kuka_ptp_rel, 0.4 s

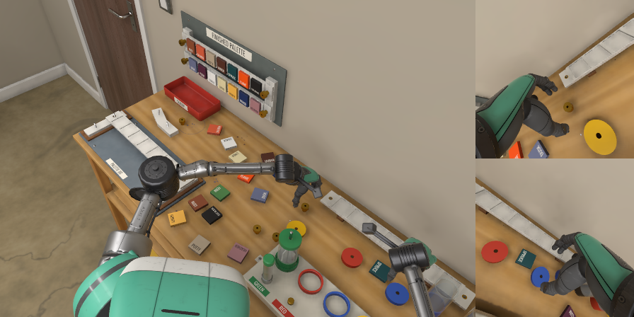R joints 131 41 -112 90 83 -62 52, 649 -163 127, 0 1 -100, 100 1 0, 71, tips 15 4 125, 24 90 126, 6 90 125, -10 41 66, -21 39 59. L joints 114 41 -96 85 71 -66 50, 672 169 80, -1 0 -100, -100 -1 1, 71, tips 15 -4 125, 24 -90 126, 7 -90 125, -10 -41 65, -21 -39 59. Torso joints 163. Base. Camera 27 -235 1042, 46 51 -73, 74 -68 -1

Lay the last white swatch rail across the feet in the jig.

R: PTP_REL {A1 -1.10, A2 -5.69, A3 3.76, A4 -20.63, A5 7.66, A6 -2.76, A7 -16.72}
L: PTP_REL {A1 -3.28, A2 -19.50, A3 2.27, A4 -27.43, A5 2.11, A6 2.38, A7 -8.23}
L: GRIP(71.4)
